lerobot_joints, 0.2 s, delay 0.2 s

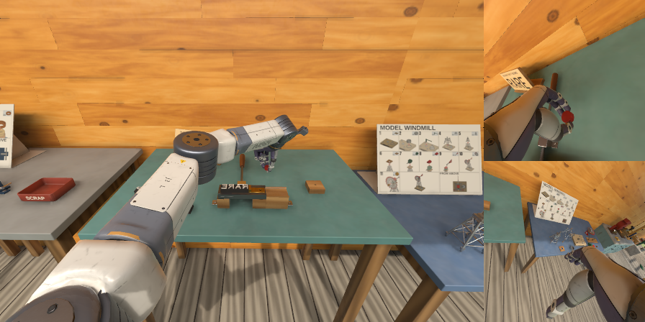R joints 118 45 -77 99 -95 98 -128, 537 -198 332, 0 0 -100, 100 0 0, 96, tips 15 -12 123, 21 106 124, 4 106 125, -13 107 122, -28 104 102. L joints 97 37 -103 46 64 -79 79, 727 475 69, 1 0 -100, -40 -92 0, 18, tips 15 -30 124, 24 -64 125, 6 -62 125, -10 -41 59, -21 -40 53. Torso joints 593. Head 42 28. Camera 117 61 483, 65 59 -47, 67 -74 0
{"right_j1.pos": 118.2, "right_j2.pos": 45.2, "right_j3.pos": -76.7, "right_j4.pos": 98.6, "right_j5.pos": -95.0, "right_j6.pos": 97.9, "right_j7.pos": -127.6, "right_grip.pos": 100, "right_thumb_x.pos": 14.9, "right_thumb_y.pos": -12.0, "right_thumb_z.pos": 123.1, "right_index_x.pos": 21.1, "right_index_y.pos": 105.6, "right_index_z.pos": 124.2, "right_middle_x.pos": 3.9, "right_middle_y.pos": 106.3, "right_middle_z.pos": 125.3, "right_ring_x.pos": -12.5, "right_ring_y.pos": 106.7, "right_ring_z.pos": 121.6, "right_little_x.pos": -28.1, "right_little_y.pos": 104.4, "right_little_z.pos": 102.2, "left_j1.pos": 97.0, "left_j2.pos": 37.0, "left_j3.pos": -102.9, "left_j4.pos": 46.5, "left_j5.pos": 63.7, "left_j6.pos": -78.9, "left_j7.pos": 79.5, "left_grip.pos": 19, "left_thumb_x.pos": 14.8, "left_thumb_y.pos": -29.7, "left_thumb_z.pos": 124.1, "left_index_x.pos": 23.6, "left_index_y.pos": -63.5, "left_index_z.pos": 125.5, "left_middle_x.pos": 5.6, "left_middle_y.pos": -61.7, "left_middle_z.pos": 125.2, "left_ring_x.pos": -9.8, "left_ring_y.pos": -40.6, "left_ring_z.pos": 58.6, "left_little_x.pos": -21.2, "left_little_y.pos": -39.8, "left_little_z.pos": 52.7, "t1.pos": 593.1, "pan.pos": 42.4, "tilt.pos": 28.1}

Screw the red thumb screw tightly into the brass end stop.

{"right_j1.pos": 118.3, "right_j2.pos": 45.1, "right_j3.pos": -76.7, "right_j4.pos": 98.5, "right_j5.pos": -95.0, "right_j6.pos": 97.9, "right_j7.pos": -127.6, "right_grip.pos": 100, "right_thumb_x.pos": 14.9, "right_thumb_y.pos": -12.0, "right_thumb_z.pos": 123.1, "right_index_x.pos": 21.1, "right_index_y.pos": 105.6, "right_index_z.pos": 124.3, "right_middle_x.pos": 3.9, "right_middle_y.pos": 106.3, "right_middle_z.pos": 125.3, "right_ring_x.pos": -12.6, "right_ring_y.pos": 106.7, "right_ring_z.pos": 121.6, "right_little_x.pos": -28.1, "right_little_y.pos": 104.4, "right_little_z.pos": 102.2, "left_j1.pos": 100.2, "left_j2.pos": 31.3, "left_j3.pos": -104.8, "left_j4.pos": 43.7, "left_j5.pos": 67.8, "left_j6.pos": -103.6, "left_j7.pos": 108.3, "left_grip.pos": 4, "left_thumb_x.pos": 16.9, "left_thumb_y.pos": -45.9, "left_thumb_z.pos": 119.0, "left_index_x.pos": 22.8, "left_index_y.pos": -54.1, "left_index_z.pos": 122.2, "left_middle_x.pos": 6.3, "left_middle_y.pos": -53.6, "left_middle_z.pos": 121.1, "left_ring_x.pos": -9.8, "left_ring_y.pos": -41.5, "left_ring_z.pos": 56.9, "left_little_x.pos": -21.2, "left_little_y.pos": -40.8, "left_little_z.pos": 51.9, "t1.pos": 592.5, "pan.pos": 42.3, "tilt.pos": 28.1}
